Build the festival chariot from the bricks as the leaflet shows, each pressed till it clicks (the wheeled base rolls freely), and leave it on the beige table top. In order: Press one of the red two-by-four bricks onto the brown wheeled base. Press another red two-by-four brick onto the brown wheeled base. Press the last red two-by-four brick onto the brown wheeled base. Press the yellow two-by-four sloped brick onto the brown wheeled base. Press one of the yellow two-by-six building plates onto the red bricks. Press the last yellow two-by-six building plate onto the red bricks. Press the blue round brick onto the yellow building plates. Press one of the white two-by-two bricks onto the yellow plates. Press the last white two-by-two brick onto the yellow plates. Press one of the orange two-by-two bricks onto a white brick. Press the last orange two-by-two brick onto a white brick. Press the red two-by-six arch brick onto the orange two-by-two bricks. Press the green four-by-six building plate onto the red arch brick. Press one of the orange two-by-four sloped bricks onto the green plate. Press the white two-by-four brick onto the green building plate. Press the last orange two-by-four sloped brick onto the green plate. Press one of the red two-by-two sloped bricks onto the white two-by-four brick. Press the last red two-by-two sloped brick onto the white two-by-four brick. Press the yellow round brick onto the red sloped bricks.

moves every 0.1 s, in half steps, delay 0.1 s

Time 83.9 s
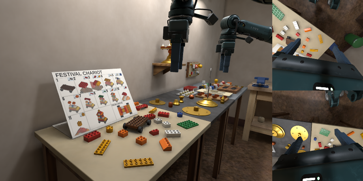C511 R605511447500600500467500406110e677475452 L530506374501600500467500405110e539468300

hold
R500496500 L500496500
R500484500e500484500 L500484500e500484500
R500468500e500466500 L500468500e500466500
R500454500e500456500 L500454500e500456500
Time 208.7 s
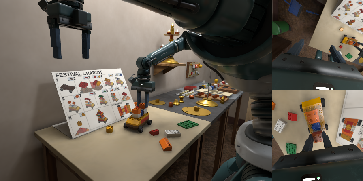C511 R509559450500600500412500548030e570474481 L454500370500600501547500588088e471467300

hold
R500500500498498500500
R498500502
R500502502
R500504500
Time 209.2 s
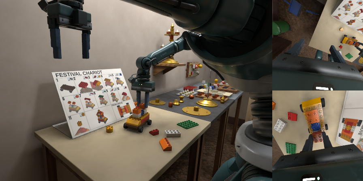C511 R508559450500600499412501548030e570475481 L454500370500600500547500588088e471467300

R500506500
R500506500
R500506500
hold
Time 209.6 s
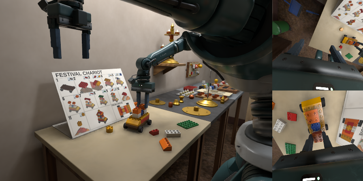C511 R508560450500600499412501548030e570475481 L454500370500600501547500588088e471467300

R500504500
hold
hold
hold
R500512500
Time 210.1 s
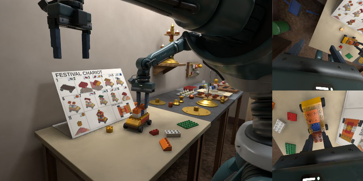C511 R508560450500600499412501548030e570475481 L454500370500600501547500588088e471467300

R500520500
R502524500
R502524502
R502526502
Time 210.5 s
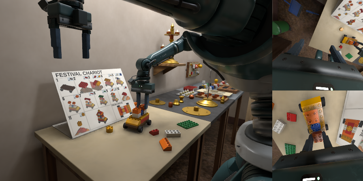C511 R508561450500600499412500548030e570476481 L454499370500600501547500588088e471467300

hold
hold
hold
hold
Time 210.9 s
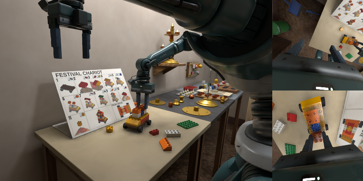C511 R508561450500600499412500548030e570476480 L454500370500600501547499588088e471467300

R503516505
R503506505
R502504502
R500502500500500500513
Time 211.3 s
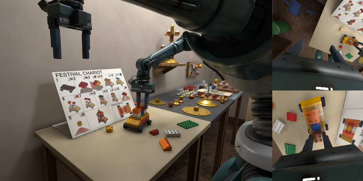C511 R508561450500600499412500548030e570476481 L454500370500600501547500588088e471468300

hold
R500500500
hold
R500494500
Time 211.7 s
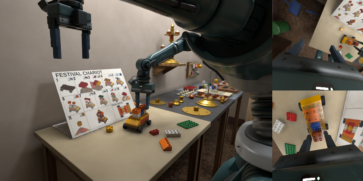C511 R508561450500600499412501548043e570476481 L454500370500600500547500588088e471467300

R500476502
R500456512500504500500
R501458547500524500500
R503472581500546500540
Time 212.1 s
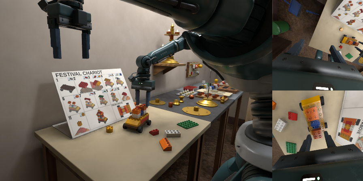C511 R508557451500600499412500548043e571473482 L454500370500600501547500588088e471467300

R503494593500566500540
R503508589500582498540
R504516583500588498540e513502508
R503516581502588500540e509502505
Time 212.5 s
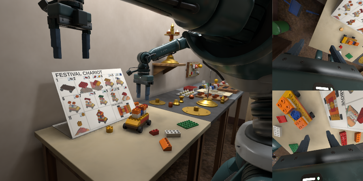C511 R509553469500600499444501583062e578473486 L454500370500600501547500588088e471467300

R503516581502588500539
R505516581500588498500
R505516581500588498500
R503518581502586500500
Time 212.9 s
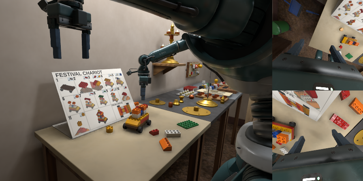C511 R510556485500600499499501600093e580474487 L454500370500600501547500588088e471468300

R502522585502580500500
R504528585502570498500
R503538565502544498500
R500544540502518500500
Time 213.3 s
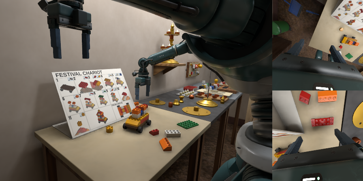C511 R511560503500600499558500582110e579480486 L454500370500600501547500588088e471468300

R499534518
R499520506
R500508500500500500500
hold
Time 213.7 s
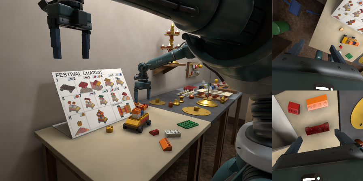C511 R511568511500600500569500573110e576486484 L454500370500600500547500588088e471468300

hold
R496522501
R493544505
R493554503
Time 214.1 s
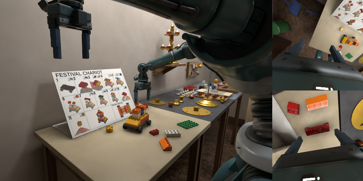C511 R511570511500600500569500572110e575488483 L454500370500600501547500588088e471468300

R498548502
R500528500
hold
R498500500
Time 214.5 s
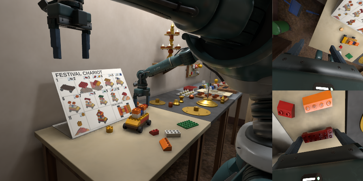C511 R510580511501600499569500572110e571495479 L454500370500600500547500588088e471468300

R500500500502500500460
R500502500500500500460
R500500502500500500460
R500500498500500500460
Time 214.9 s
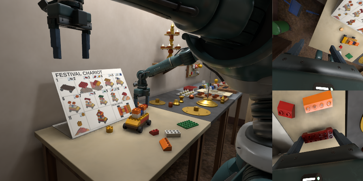C511 R510580511500600500569500572095e571495479 L454500370500600501547500588088e471468300

R500500500500500500490
R500500500500500500490
R500500498500500500490
R500500500
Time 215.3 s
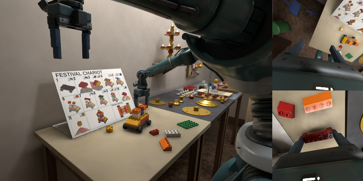C511 R510580511500600500569500572094e571495479 L454500370500600500547500588088e471468300

hold
hold
hold
R500472500
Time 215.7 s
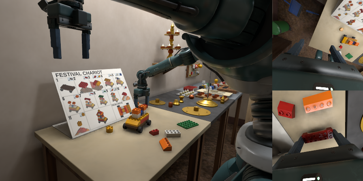C511 R510580511500600500569500572094e571495479 L454500370500600501547500588088e471468300

R501440496
R502406484500498500500
R503388464498494500500e536412529
R503388438498490500500e535408521
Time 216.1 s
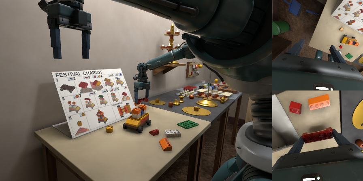C511 R510565509500600500568500573094e575486484 L454500370500600500547500588088e471468300

R502402413498488500500e528424514
R497432391498486498500e514444502
R491458376498486500500
R489482367498486500500
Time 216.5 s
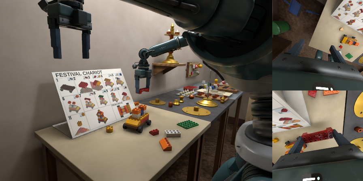C511 R510546489500600500561500579094e581469487 L454500370500600500547500588088e471467300

R485490365500484500500
R485494365500486500500
R486498369498488500500
R490514385498492500500
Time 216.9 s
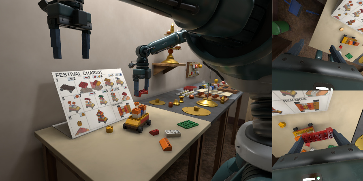C511 R507544463500600501553500585094e575464483 L454500370500600500547500588088e471468300

R493532410498496500500e454506467
R495534449e469508477
R498528484e487514492
R500520500
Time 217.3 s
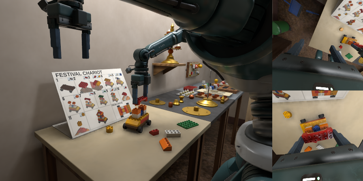C511 R505550444500600500549500587094e566465476 L454500370500600501547500588088e471467300

R500512502
R500504502
R500502500
hold
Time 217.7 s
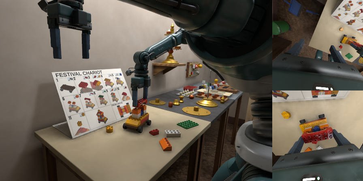C511 R505553444500600500550500587094e566467476 L454500370500600501547500588088e471468300

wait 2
R496500497502498500500
R495502495504496501500
hold
R498504500
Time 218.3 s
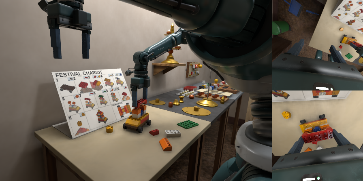C511 R505553443500600501548499588094e565467475 L454500370500600500547500588088e471468300

R500508500
R500510500
R500508500
R500506500
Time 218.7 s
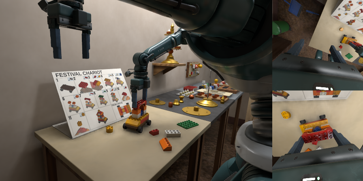C511 R505554443500600501548499588094e564468475 L454500370500600500547500588088e471468300

R500506500
hold
hold
hold
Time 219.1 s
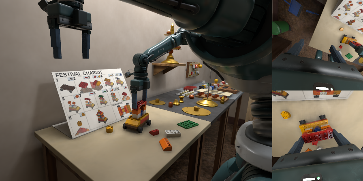C511 R504555443500600501548499588094e564468475 L454500370500600501547500588088e471468300

hold
R500512502
R502520502
R502522502
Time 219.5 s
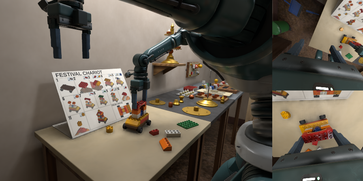C511 R504556443500600501548499588094e564469475 L454500370500600501547500588088e471468300

R502524502
hold
R502526502
hold
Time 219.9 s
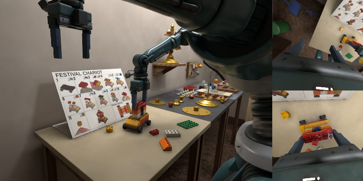C511 R504556443500600501548499588094e564469475 L454500370500600501547499588088e471468300

hold
hold
R501514504
R503506505
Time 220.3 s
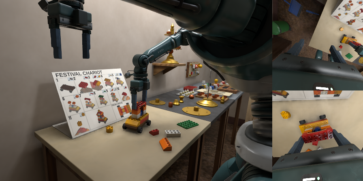C511 R504556443500600501548499588094e564469475 L454500370500600501547500588088e471468300

R502502502
R500500502500500500513
R500500500
hold
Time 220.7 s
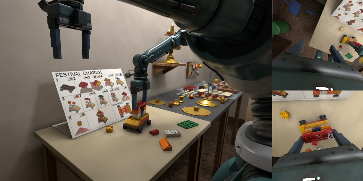C511 R505556443500600501548499588100e564469475 L454500370500600501547500588088e471468300

hold
R500494500
R504472501
R518452503500502500496
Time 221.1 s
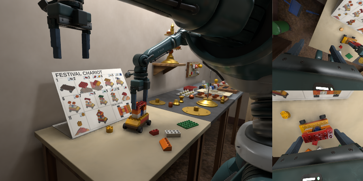C511 R505555443500600501548499588107e564469475 L454500370500600501547500588088e471468300

R564462507500510500500
R610488510500518500500
R632512513498526500500
R636526511498532498500
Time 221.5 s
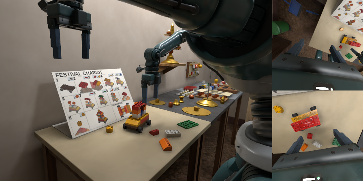C511 R521549445499600501556499583103e574462481 L454500370500600501547499588088e471468300

R638534510498536498500
R636534509498536498500e605530545
R634536509498534498500e629568547
R626540510498530498500e633582531
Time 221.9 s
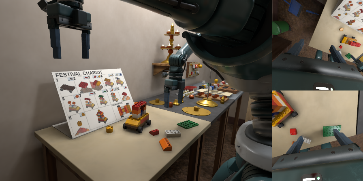C511 R550556447500600500576500566103e595464491 L454500370500600501547499588088e471467300

R596546508498518500500e609574513
R564550505500508500500e570554502
R532540503e525532497
R508524501e502518498
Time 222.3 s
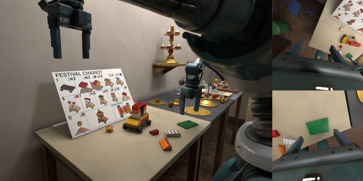C511 R569566449500600500583501556103e618479495 L454500370500600500547500588088e471468300

Re498508500
R500506500
hold
hold
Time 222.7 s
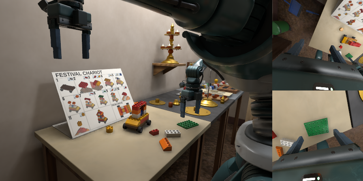C511 R569568449500600500583500556103e619482495 L454500370500600500547500588088e471467300

hold
R495522505
R491546509500502500500
R493556505
R498550502
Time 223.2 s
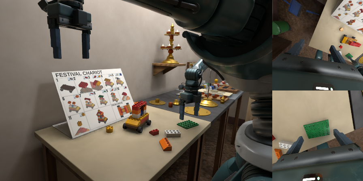C511 R568573450500600500583500556103e617484495 L454500370500600501547500588088e471467300

R502530500
hold
hold
R500500500500500500460
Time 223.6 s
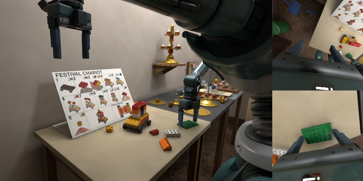C511 R568580450500600500583500555103e615488495 L454500370500600501547500588088e471467300

R500500500500500500460
R500500500500500500460
R500500500500500500460
R500500500500500500490
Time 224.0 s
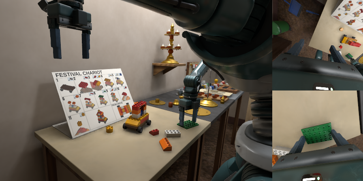C511 R568580450500600500583500555089e616488495 L454500370500600501547500588088e471467300

R500500500500500500490
R500500500500500500490
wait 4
R498470502
R488438500500498500500
R452418495500492500500
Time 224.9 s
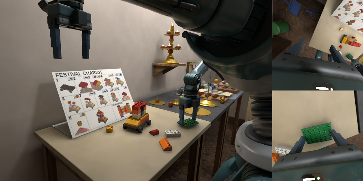C511 R567576450500600500583500555088e616487495 L454500370500600500547500588088e471467300

R415416490500484500500
R387424488500474498500e398456494
R377434487500468500500e389458482 Le500498502
R373440486500466502500
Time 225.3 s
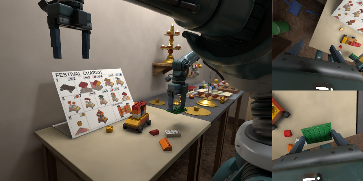C511 R552560449501600500576500565088e604478495 L454500370500600500547500588088e471467300

R371442486500466502500
R370444488502466500500
R372448488502470502500
R387468486500480502500
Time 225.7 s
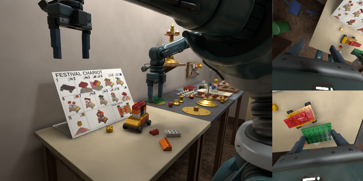C511 R524547445501600500557499582088e582472488 L454500370500600500547500588088e471467300

R409492489500490502500
R446514496
R482524501
R500522502
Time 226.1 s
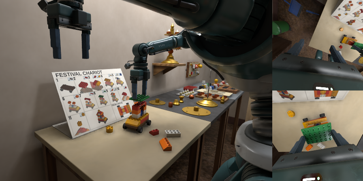C511 R504544443501600500549500587088e568473479 L453500370500600500547500588088e471467300

R502514500
R502508500
R502504500500498500500
hold
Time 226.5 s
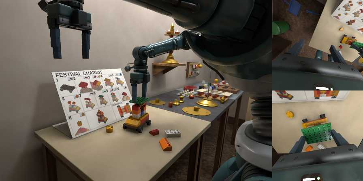C511 R504547443500600500549500587088e568474479 L454500370500600501547500588088e471467300

hold
hold
R502502502500500502500
R506504503499500504500
R506510503
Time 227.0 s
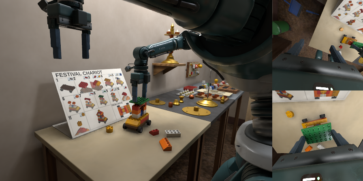C511 R505548443499600500548501588088e568475479 L454500370500600501547500588088e471467300

R502514502
R500512500
R500508500
R500506500
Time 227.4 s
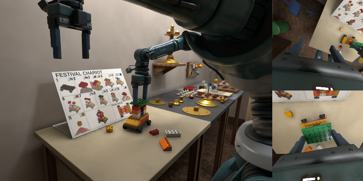C511 R505550443498600500548501588088e569476480 L454500370500600501547500588088e471467300

hold
hold
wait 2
R500502500
R500498500
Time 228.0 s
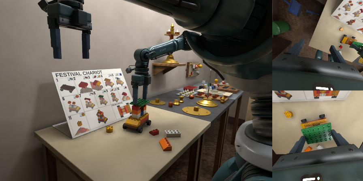C511 R505550443499600500548501588088e569476480 L454500370500600501547500588088e471467300

R500496500
R500494500
R498496500
hold
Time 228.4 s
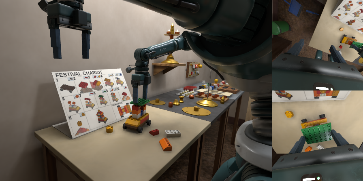C511 R505549443498600499548501588088e569475480 L454500370500600500547500588088e471467300

hold
R500504500
R500506500
R500506500
